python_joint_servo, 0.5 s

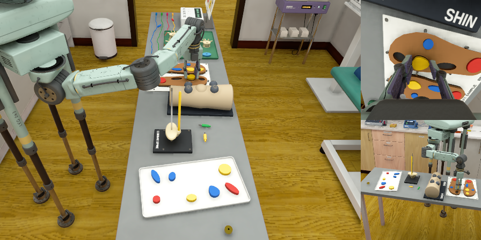R joints -26 102 -87 72 100 -97 142, 506 542 48, 0 0 -100, -68 -73 0, 41. Torso joints 533. Base. Camera 1092 -448 798, -40 62 -68, 83 56 3
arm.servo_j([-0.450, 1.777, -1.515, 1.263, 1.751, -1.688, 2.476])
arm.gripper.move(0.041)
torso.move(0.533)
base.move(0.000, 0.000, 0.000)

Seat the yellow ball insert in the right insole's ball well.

arm.servo_j([-0.447, 1.751, -1.526, 1.274, 1.731, -1.670, 2.480])
arm.gripper.move(0.036)
